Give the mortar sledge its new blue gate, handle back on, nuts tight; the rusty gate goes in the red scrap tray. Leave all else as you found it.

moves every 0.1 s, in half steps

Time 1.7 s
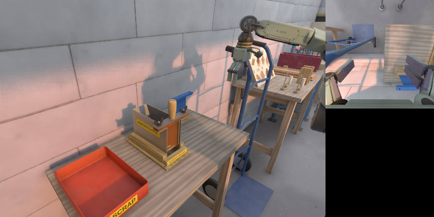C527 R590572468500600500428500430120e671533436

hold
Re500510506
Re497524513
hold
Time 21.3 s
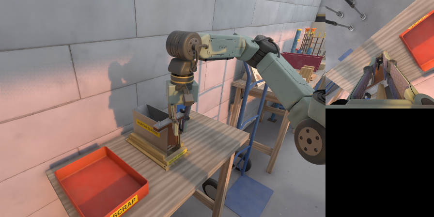C527 R511583372500600501400500495015e585532421

R510612489498572500500e502540518
R503614497498566500500
R502614500500566500500
R500614500500564500500
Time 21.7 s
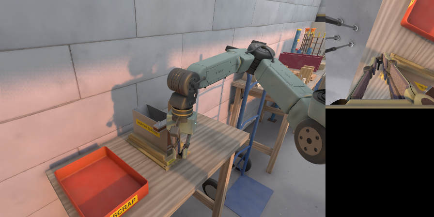C527 R512607371501600500409501542015e585539424

R500610500500562502500
R500594500500554502500
R500574500500542502500
R500544500500524502500
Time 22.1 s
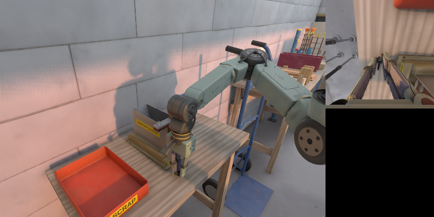C527 R512626371500600500429500570015e582543425

R500522500
R500508500
R500506500
hold
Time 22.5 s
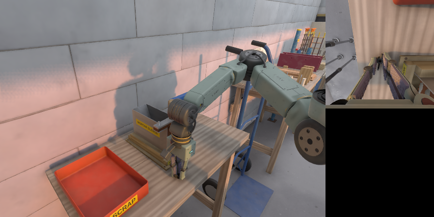C527 R512628371500600500430500571015e581545425

hold
hold
R500502500
R500504500
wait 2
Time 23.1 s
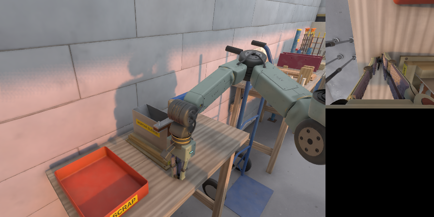C527 R512628371500600500430500571015e581545425

R500502500500500500513
hold
hold
hold
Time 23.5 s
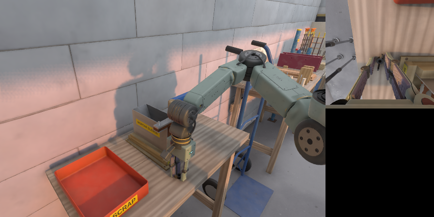C527 R512628371500600500430500571028e581545425

hold
hold
R500490500
R500474500
R503450503500508500500
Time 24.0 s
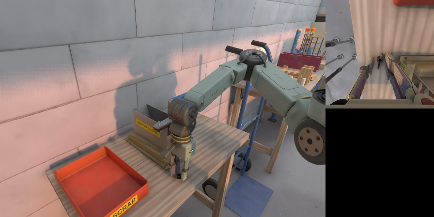C527 R512626371500600500430500571028e582544425

R506426509500522500500e527484500
R514414515500546500503e540490503
R524420523500572498500e546492503
R529424528500592498500e552488502
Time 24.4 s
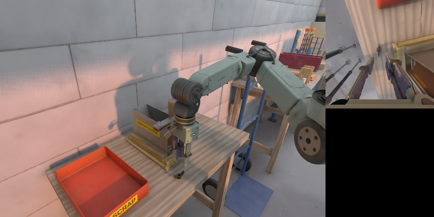C527 R515610374500600500455500589031e589541425

R530426530500600500500e550498504
R530426530500598500500e549488498
R530426532500600500500e550478492
R530426532500598498500e547478490
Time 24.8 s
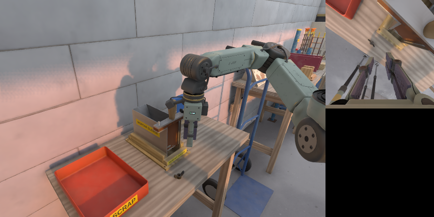C527 R521594380499600500524500597031e600538425

R530426532500598498500e548468484
R529428532500598498500e542476488
R525430533500600500500e541468482
R517442535500596500500e530480487
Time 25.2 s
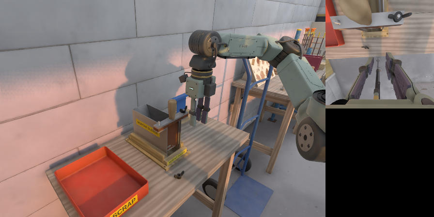C527 R527579387499600500582500558031e610532422

R506454542500596500500e521478486
R494468551500598498500e505492495
R481482556500598498500e495488495
R470496563500600500500e483502504
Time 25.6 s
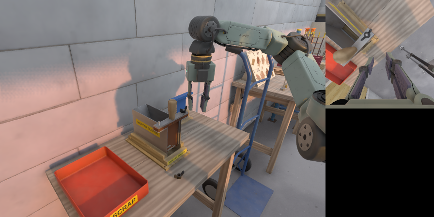C527 R526572397500600499600500492031e612529420

R461506567502598500500e476500504
R461510561500588500500e475490498
R470508545502568500500e484482492
R481504525502544501500e490486494
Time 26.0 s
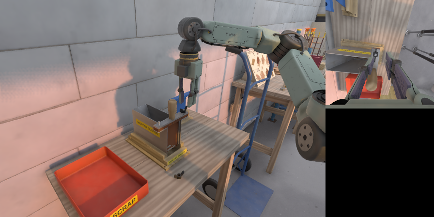C527 R519573409501600499576499435031e607528420

R491504513e495494497
R494502508
R497502505500500500500
hold
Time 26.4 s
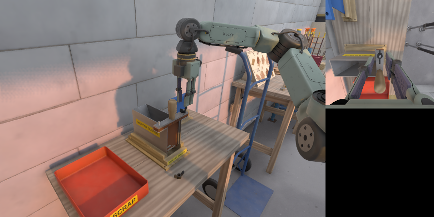C527 R518573411500600500570500429031e606527420

hold
hold
R500514500
R500528500
R500536500
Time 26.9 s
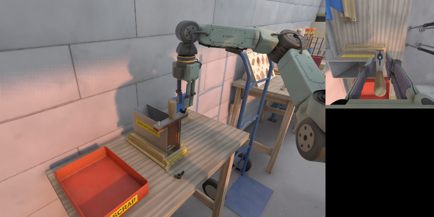C527 R518576411500600500570500429031e607528420

R500534500
R500524500
R500516500
hold
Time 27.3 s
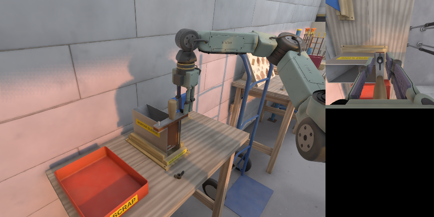C527 R518582411500600500570500429031e607530421

R500502500
hold
R500500500500500500477
hold
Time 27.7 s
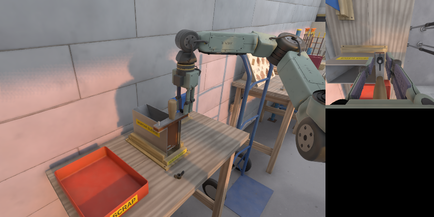C527 R518582411500600500570500429028e607530421

hold
hold
hold
hold
